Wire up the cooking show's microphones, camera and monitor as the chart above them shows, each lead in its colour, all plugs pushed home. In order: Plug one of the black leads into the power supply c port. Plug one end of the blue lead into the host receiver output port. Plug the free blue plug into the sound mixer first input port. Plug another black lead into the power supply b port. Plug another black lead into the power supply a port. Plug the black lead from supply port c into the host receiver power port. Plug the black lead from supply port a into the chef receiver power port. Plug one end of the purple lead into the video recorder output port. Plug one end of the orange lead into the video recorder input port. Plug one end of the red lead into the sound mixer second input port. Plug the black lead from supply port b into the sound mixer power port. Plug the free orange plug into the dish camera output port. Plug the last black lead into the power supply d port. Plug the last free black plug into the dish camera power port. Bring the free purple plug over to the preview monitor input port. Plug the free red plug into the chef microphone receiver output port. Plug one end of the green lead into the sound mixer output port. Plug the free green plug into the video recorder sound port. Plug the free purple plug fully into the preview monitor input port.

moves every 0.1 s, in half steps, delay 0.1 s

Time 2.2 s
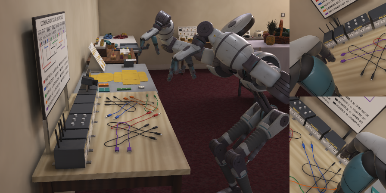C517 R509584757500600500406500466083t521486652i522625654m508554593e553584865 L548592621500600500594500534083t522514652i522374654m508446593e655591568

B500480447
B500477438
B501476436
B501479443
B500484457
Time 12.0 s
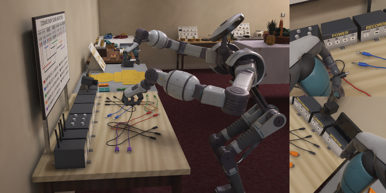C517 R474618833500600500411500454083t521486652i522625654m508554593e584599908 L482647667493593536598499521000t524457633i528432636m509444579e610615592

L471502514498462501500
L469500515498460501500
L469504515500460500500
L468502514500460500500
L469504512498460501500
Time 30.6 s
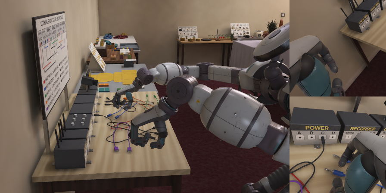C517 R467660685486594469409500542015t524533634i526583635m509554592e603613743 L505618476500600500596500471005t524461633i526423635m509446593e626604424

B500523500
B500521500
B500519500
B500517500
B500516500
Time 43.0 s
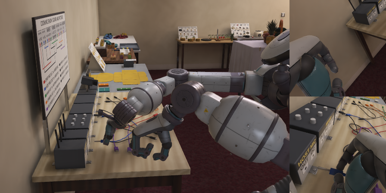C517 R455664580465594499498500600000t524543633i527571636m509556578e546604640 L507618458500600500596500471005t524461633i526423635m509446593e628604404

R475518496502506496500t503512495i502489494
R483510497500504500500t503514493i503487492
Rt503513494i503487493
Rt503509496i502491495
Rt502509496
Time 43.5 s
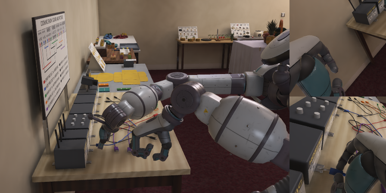C517 R450668579469595501504500600000t525543633i528570636m509556578e545606631 L507618458500600500596500471005t524461633i526423635m509446593e628604404

hold
Rt502510496
R497500500500498500500
R492498499500496497500
R489496498499496496500
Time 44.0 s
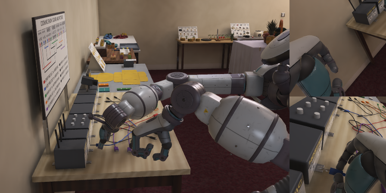C517 R450668579469595501504500600000t525543633i528570636m509556578e545606631 L507618458500600500596500471005t524461633i526423635m509446593e628604404

R489496498
R492498499
R496502501
R497504502
R498506504
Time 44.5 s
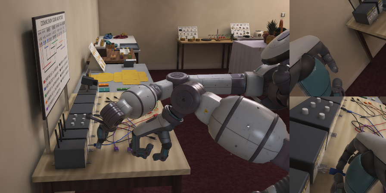C517 R448668578471596500502501600000t525543633i528570636m509556578e545605629 L507618458500600500596500471005t524461633i526423635m509446593e628604404

R498504504
hold
R497498500
R494498499
R492498499
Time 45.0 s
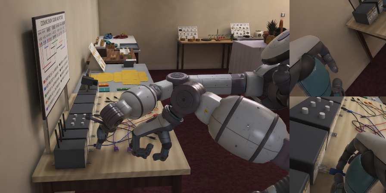C517 R447669579470596500502501600000t525543633i528570636m509556578e545606629 L507618458500600500596500471005t524461633i526423635m509446593e628604404

hold
hold
hold
R493500500
R486500501503500500500
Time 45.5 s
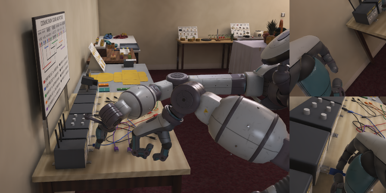C517 R446668579470596500502500600000t525543633i528570636m509556578e545606628 L507618458500600500596500471005t524461633i526423635m509446593e628604404

R482500499
R482500499t503511495i501490494
R483500500t504513494i502488493
R487500499t504515493i502486492
R489500498t505517492i503485491
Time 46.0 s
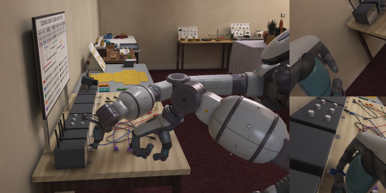C517 R443668579471596501502499600000t524543633i527570635m509556578e545606623 L507618458500600500596500471005t524461633i526423635m509446593e628604404

R487502499t506519491i504483490
R487502499t506520489i504481488
R484502499
hold
R488502501
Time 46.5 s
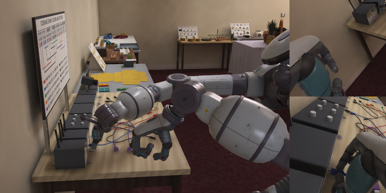C517 R441668578470595501502499600000t523543633i527570635m509556578e545606621 L507618458500600500596500471005t524461633i526423635m509446593e628604404

R490502500
R490502500
R490502500
R490502500
hold
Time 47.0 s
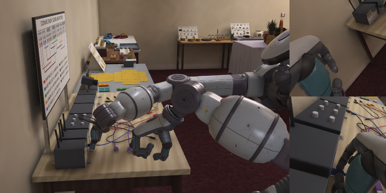C517 R440668578470595501502499600000t523543633i528570635m509556578e544606620 L507618458500600500596500471005t524461633i526423635m509446593e628604404

hold
hold
R498500501
R506500501
R506500501
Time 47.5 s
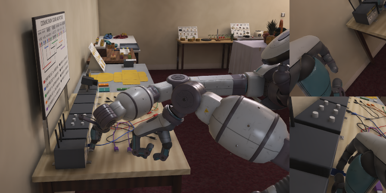C517 R440668578470595501502499600000t524543633i528570635m509556578e544606620 L507618458500600500596500471005t524461633i526423635m509446593e628604404

R504498502499500498500
hold
hold
Rt504516492i502486492
Rt501506498i500495498
Rt500499500i501500500
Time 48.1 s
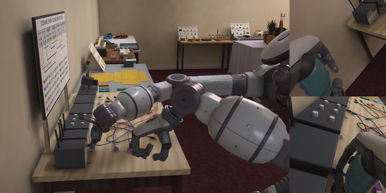C517 R440668578471596501501500600000t525543633i527570635m509556578e544606621 L506618458500600500596500471005t524461633i526423635m509446593e628604404

Ri501501500
Rt500499499
Ri500501499
Rt500498499i499503499
Rt500495500i499508500m500499504
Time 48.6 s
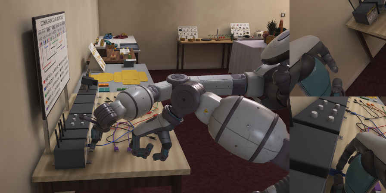C517 R440668579470596501502500600003t524540633i528572635m509556578e544606621 L507618458500600500596500471005t524461633i526423635m509446593e628604404

Rt500495500i499507500m500499507
Rt500498500i499504500m500501509
Rt500501500i499500500m500500508
Rt500502500m499500507
hold
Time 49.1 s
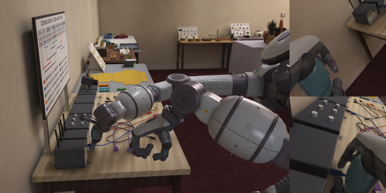C517 R440668579470596501502500600009t524537633i526579635m509555589e544606621 L507618458500600500596500471005t524461633i526423635m509446593e628604404

Rm500500503
hold
R502498499t500498500i500502500
R507482500t500495500i500505500
R513464501
R526444506
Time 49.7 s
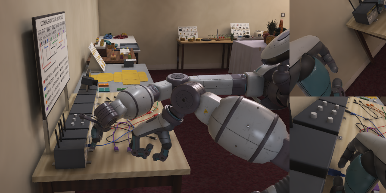C517 R441666578470595501501500600013t524535633i526582635m509555593e544605622 L506618458500600500596500471005t524461633i526423635m509446593e628604404

R538436512500498500500i499501500
R537438540
R529450570500496500500
R516468597499494498500
R506482607499492498500
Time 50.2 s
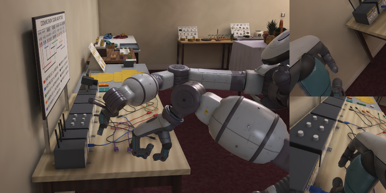C517 R449652588469595500499499600015t524533633i526583635m509555593e546597638 L507618458500600500596500471005t524461633i526423635m509446593e628604404

R502490612499494498500
R502494612500494500500
R502496612500494500500
R502498612500492500500
R502498612500492500500
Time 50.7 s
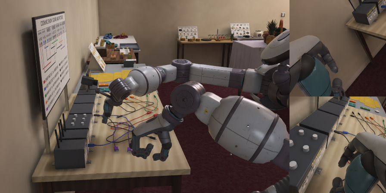C517 R450649617469595498493500600015t524533633i526583635m509555593e553594664 L507618458500600500596500471005t524461633i526423635m509446593e628604404

R502500612500494500500
R502498612500494503500
R501500610500492503500
R504500611498492501500
R504500611500494500500
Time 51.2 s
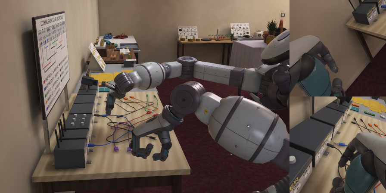C517 R451649645468595496486500599015t524533633i526583635m509555593e564594685 L507618458500600500596500471005t524461633i526423635m509446593e628604404

R502500612501494502500
R501502610500492503500
R504508611498492501500
R504514611498494501500
R503524606500494503500
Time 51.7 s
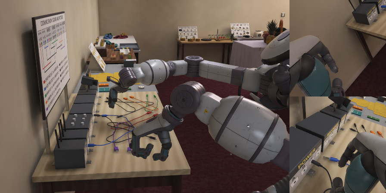C517 R452650674468595493480500598015t524533633i526583635m509555593e576596701 L507618458500600500596500471005t524461633i526423635m509446593e628604404

R502534602500494503500e543512543
R503540592501494502500e537510535
R503538579501494502500
R502532558
R502522540
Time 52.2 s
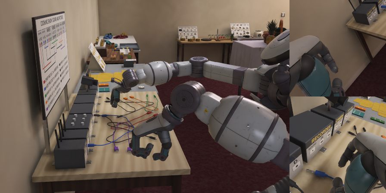C517 R452659698468594492474500597015t524533633i526583635m509555593e586599711 L507618458500600500596500471005t524461633i526423635m509446593e628604404

R499510518
hold
hold
hold
R488510497500496500500
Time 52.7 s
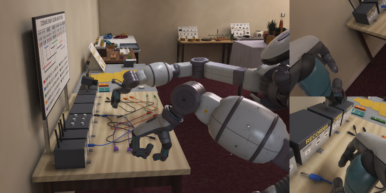C517 R452661701467594492474500597015t524533633i526583635m509555593e588601712 L507618458500600500596500471005t524461633i526423635m509446593e628604404

R473522493500494500500
R459532488498494501500
R455536486498494501500
R458538486500494500500
R469538491501494502500
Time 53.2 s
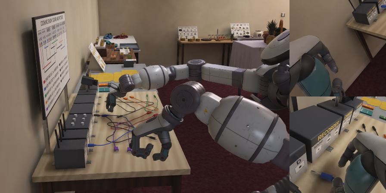C517 R444668699468594489469501595015t524533633i526583635m509555593e582603708 L507618458500600500596500471005t524461633i526423635m509446593e628604404

R481534494
R492530499
R496526498
R499522498
R500514500
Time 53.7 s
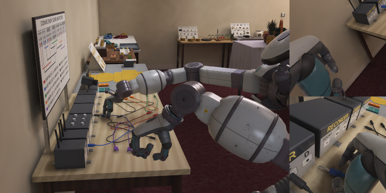C517 R440676698467594489468500595015t524533633i526583635m509555593e578607704 L507618458500600500596500471005t524461633i526423635m509446593e628604404

hold
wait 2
Rt499501501i500498500
Rt500505500i501495500
hold
Rt500504500i501495500
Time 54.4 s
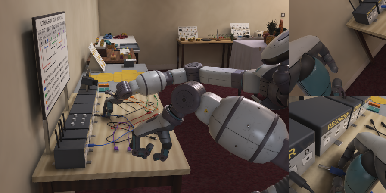C517 R440677697467594489468500595011t524536633i526580635m509555593e578608703 L507618458500600500596500471005t524461633i526423635m509446593e628604404

Ri500495500
Ri500495500
Rt499502500i500495500
Rt499503500i500495500
Rt499504500i500495500
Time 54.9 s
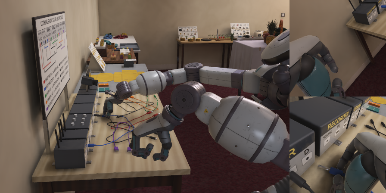C517 R440677698467594489468500595004t525539633i527573635m509555593e578608703 L507618458500600500596500471005t524461633i526423635m509446593e628604404

Rt500499500i500499500
Rt500506497i501494496m500500498
Rt502514494i503487492m500499496
R500500500t502519491i504482489
R500494500t502517493i503485491m500500496
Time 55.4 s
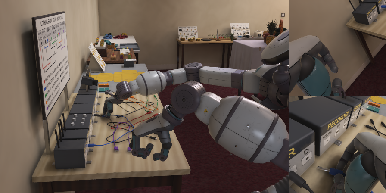C517 R440677698467594489468500595000t524541632i528570634m509554590e578608703 L507618458500600500596500471005t524461633i526423635m509446593e628604404

R500484500t502514495i502487494m500500496
R500472500t502510496i502491496m500500496
R500462500t502508497i501492497m500500496
R500456500m500500496e502478503
R499454498i501492496m500500496e501476502
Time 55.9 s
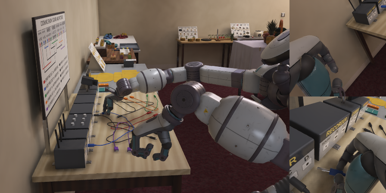C517 R440671698467594489468500595000t524542633i527570635m509554584e579606704 L507618458500600500596500471005t524461633i526423635m509446593e628604404

R500470500
Rm500501497
R500502500
hold
hold
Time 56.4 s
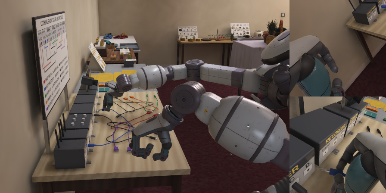C517 R440666698467594489468500595000t524542633i527570635m509555579e579603704 L507618458500600500596500471005t524461633i526423635m509446593e628604404

hold
R500490520501500494500
R499482546503500490500
R497470571503500488500t502510496i502491495m500501500
R499462577505500486500t502509496
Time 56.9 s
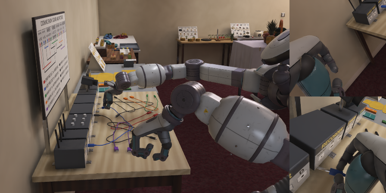C517 R440663704471595490467500595000t524542633i527570635m509555579e578602704 L507618458500600500596500471005t524461633i526423635m509446593e628604404

R504448546503502488500t502510496
R509442499504504492500
R512446445503506498500
R513458409501506502500
R514474391498506504500t502512495i502489494e491482491
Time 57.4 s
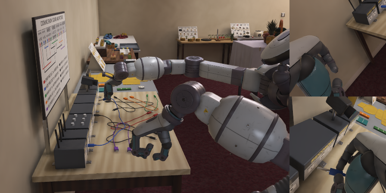C517 R442651705478597493470500595001t524542633i528570635m509556579e577597702 L507618458500600500596500471005t524461633i526423635m509446593e628604404

R515484388499508506500t502514494i502487493e492486489
R515492385499508506500t503515492i503485491e484490482
R516496382498506504500t503517491i503484490
R517500384498506504500t504519490i504482489
R515502385498508504500
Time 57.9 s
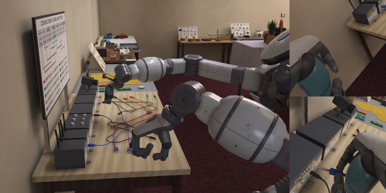C517 R446648677472596493476500597000t524542633i527569635m509556579e574594699 L507618458500600500596500471005t524461633i526423635m509446593e628604404

R515502385496508505500
R515502385496506505500
R515502385499506506500
R515502385499506506500e464494450
R517508387499508506500
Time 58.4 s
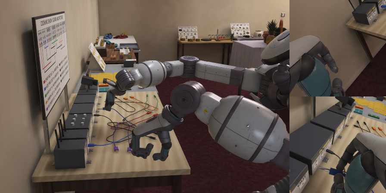C517 R450648648466594494483500598000t524542633i527569635m509556579e568594691 L507618458500600500596500471005t524461633i526423635m509446593e628604404

R516516389498508504500
R516530392498506504500
R515544398500506503500t503518491i503484491
R511552410500504503500t503514493i503487493m500500498
R509550424500504503500t502510495i501491495
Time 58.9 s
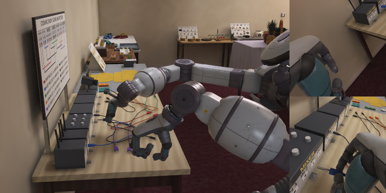C517 R453654620462592496489500599000t524542633i529569635m509556579e559597677 L507618458500600500596500471005t524461633i526423635m509446593e627604404

R507540445500504503500t502508496i499492496m500500499
R506526464
R504514482t502509496i501493496m500500501
hold
hold
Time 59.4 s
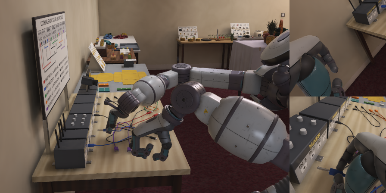C517 R455662609460592496491500600001t525541633i527569635m509556578e554601668 L507618458500600500596500471005t524461633i526423635m509446593e627604404

hold
R490508497499506496500
R482514496500512493500
R476522495502514489500
R475522496501514487500
R473522497500512490500
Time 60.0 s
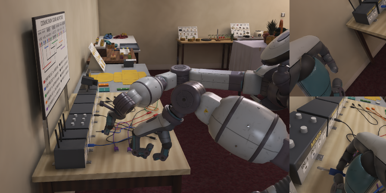C517 R452665609464593499497500600001t525542633i527569635m509556578e552603662 L507618458500600500596500471005t524461633i526423635m509446593e627604404

R474516499t502510495i501492496
R484510499502502499500t503512494i502490494
Rt503514493i503488493
Rt502510496i501491496
R500498500t502509496i501493497
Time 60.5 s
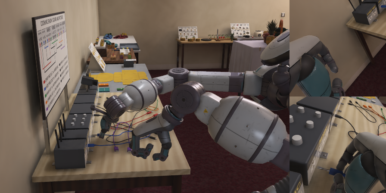C517 R447669609469595501503500600001t525542633i528569635m509556578e549605654 L507618458500600500596500471005t524461633i526423635m509446593e627604404

hold
hold
hold
R499500498
hold
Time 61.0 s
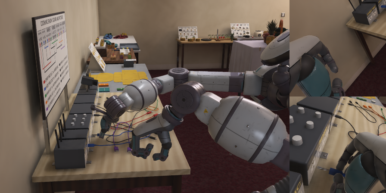C517 R447668609469595501503500600001t525542633i528570635m509556578e549605654 L507618458500600500596500471005t524461633i526423635m509446593e627604404

hold
hold
R496498501499500498500
R490496500499498496500
R487496499
R490498497
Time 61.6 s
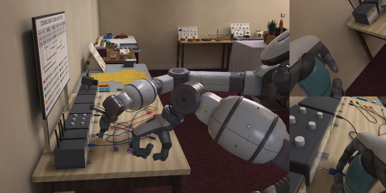C517 R446668608471596500502500600001t525542633i528570635m509556578e549605653 L507618458500600500596500471005t524461633i526423635m509446593e627604404

R494502502
R498504504
R499506506
R500504503
R498502501t502510495i501491495
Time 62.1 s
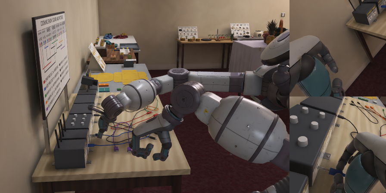C517 R445669609471596500502500600001t525542633i528570635m509556578e548605651 L507618458500600500596500471005t524461633i526423635m509446593e627604404

R497500500t502512494i501489494
R493498500t502514493i502488493
R491498501t503516492i503486492
R493498500t503518491i503484491
Rt504520490i504483489
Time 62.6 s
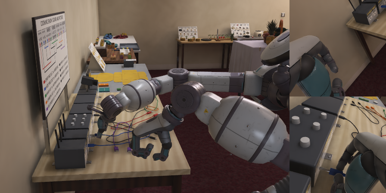C517 R443668609471596500501500600001t525542633i528569635m509556578e548605651 L507618458500600500596500471005t524461633i526423635m509446593e628604404

Ri502482489
Rt503518491i502484491
Rt504520489i504483489
R500500503
R492502503
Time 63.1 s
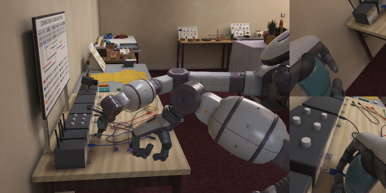C517 R443668608471596500501500600000t525542633i527569635m509556578e548605650 L507618458500600500596500471005t524461633i526423635m509446593e627604404

R487502502
R483500500501500502500
R481500501
R483502500
R487502502
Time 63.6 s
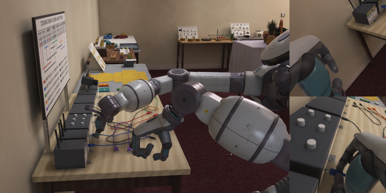C517 R440668608470596501501500600000t524542633i527569635m509556578e548605648 L507618458500600500596500471005t524461633i526423635m509446593e627604404

R487502502500502500500
R486502501
R486504501
R484504499
R487504499
